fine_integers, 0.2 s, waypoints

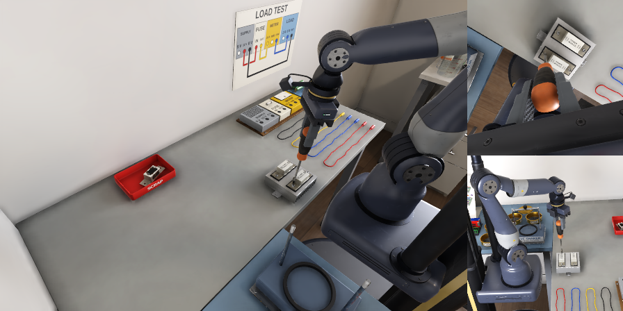R 283 148 227, 4 3 -100, 75 -66 1, 29. Base. Camera 51 693 637, 50 -57 -65, -72 -69 5
28305,14820,22739,-28552,-12821,-692,2887,0,0,0

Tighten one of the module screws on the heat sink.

28298,14787,22712,-24491,-19434,-529,39,9,-4,-1
